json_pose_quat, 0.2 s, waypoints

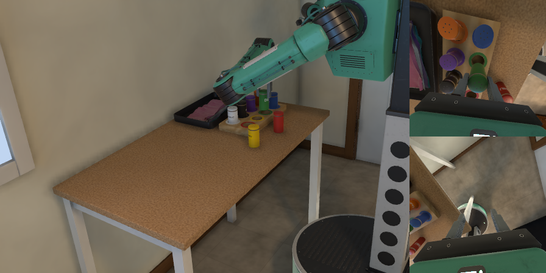R 428 -390 202, 1 0 -100, -34 -94 0, 61. L 472 -19 123, 1 1 -100, -100 -1 -1, 41. Base. Camera -401 1534 779, 56 -71 -43, -81 -59 -8
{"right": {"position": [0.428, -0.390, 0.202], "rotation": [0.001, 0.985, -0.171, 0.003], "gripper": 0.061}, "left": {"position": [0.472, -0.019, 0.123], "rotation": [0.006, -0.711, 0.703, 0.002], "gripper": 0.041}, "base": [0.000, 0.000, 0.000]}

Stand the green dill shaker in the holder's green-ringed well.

{"right": {"position": [0.428, -0.390, 0.203]}, "left": {"position": [0.475, -0.035, 0.121], "rotation": [0.006, -0.711, 0.703, -0.001], "gripper": 0.037}}
